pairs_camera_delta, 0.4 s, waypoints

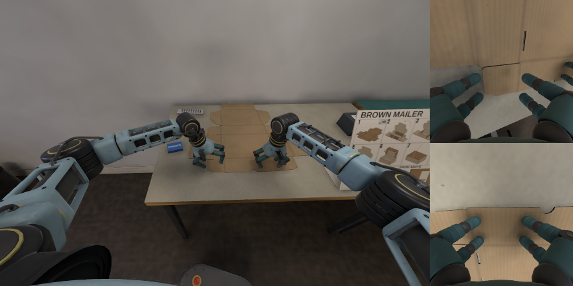R 234 90 672, 0 69 72, -100 3 -2, 60, tips 19 -38 120, 19 38 120, -19 38 120, -19 -37 120. L -8 79 657, 37 63 68, 93 -28 -25, 60, tips 19 38 120, 19 -38 120, -19 -38 121, -19 38 120. Base. Camera 554, 0 -69 -72

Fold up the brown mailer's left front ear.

R: position x=+0 y=+6 z=+5 rotation rx=+0.0 ry=+0.0 rz=-0.1 grip=+1 thumb thumb_x=+0 thumb_y=+0 thumb_z=+1 index index_x=+0 index_y=+2 index_z=+0 middle middle_x=+0 middle_y=+0 middle_z=+0 ring ring_x=+0 ring_y=+0 ring_z=+1 | L: position x=+12 y=+6 z=+8 rotation rx=+0.1 ry=-0.1 rz=+0.0 grip=-1 thumb thumb_x=+0 thumb_y=+0 thumb_z=+1 index index_x=+0 index_y=+0 index_z=+0 middle middle_x=+0 middle_y=+0 middle_z=+0 ring ring_x=+0 ring_y=+0 ring_z=+0 | base forward=+0 left=+0 turn_left=+0.0
